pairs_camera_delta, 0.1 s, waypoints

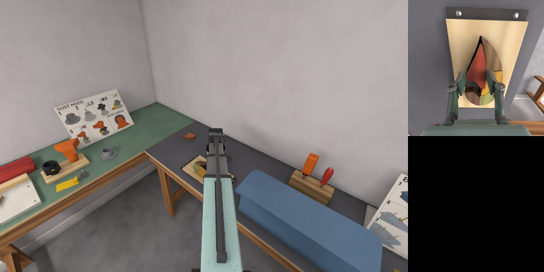R 55 178 1037, 0 80 59, -61 47 -64, 44. Base. Camera 822, 0 -80 -60

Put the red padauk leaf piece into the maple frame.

position x=+0 y=+11 z=+8 rotation rx=+0.0 ry=-0.1 rz=-0.1 grip=-13 | base forward=+0 left=+0 turn_left=+0.0
